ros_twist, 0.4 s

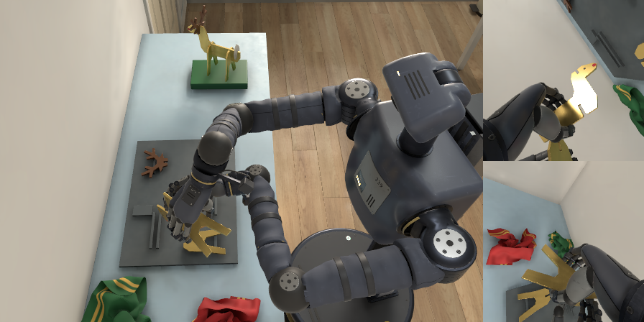R 559 -5 251, -4 -5 -100, 81 59 -6, 62, tips 16 8 124, 21 85 125, 4 85 125, -12 83 122, -27 82 109. L 602 -79 208, 81 58 -8, -58 82 4, 44, tips 15 -16 125, 20 -76 126, 4 -75 125, -13 -75 121, -28 -71 109. Base. Camera 571 470 1153, -14 -57 -81, -97 25 0

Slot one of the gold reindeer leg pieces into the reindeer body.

right_twist: {linear: {x: 0.033, y: -0.046, z: 0.001}, angular: {x: 0.00, y: 0.00, z: 0.00}}
right_gripper: {position: 0.047}
right_thumb: {thumb_x: 0.000, thumb_y: 0.000, thumb_z: 0.000}
right_index: {index_x: 0.000, index_y: 0.000, index_z: 0.000}
right_middle: {middle_x: 0.000, middle_y: 0.000, middle_z: 0.000}
right_ring: {ring_x: 0.000, ring_y: 0.000, ring_z: 0.000}
right_little: {little_x: 0.000, little_y: 0.000, little_z: 0.000}
left_twist: {linear: {x: 0.000, y: 0.000, z: 0.000}, angular: {x: 0.00, y: 0.00, z: 0.00}}
left_gripper: {position: 0.030}
left_thumb: {thumb_x: 0.000, thumb_y: 0.000, thumb_z: 0.000}
left_index: {index_x: 0.000, index_y: 0.000, index_z: 0.000}
left_middle: {middle_x: 0.000, middle_y: 0.000, middle_z: 0.000}
left_ring: {ring_x: 0.000, ring_y: 0.000, ring_z: 0.000}
left_little: {little_x: 0.000, little_y: 0.000, little_z: 0.000}
cmd_vel: {linear: {x: 0.000, y: 0.000}, angular: {z: 0.000}}
